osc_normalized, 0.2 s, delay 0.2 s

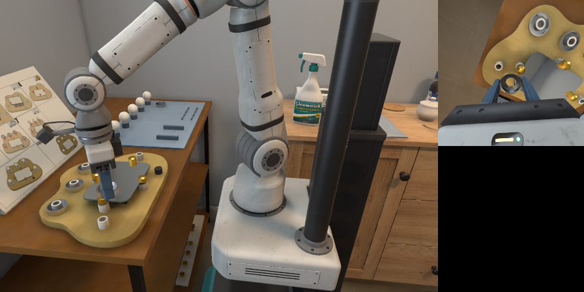R 399 200 879, 0 -1 -100, 57 -82 0, 46. Base. Camera 81 702 1261, 12 -88 -46, -99 -13 0

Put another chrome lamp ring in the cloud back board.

[0.000, 0.012, -0.085, 0.000, 0.000, 0.000, 0.34, 0.000, 0.000, 0.000]
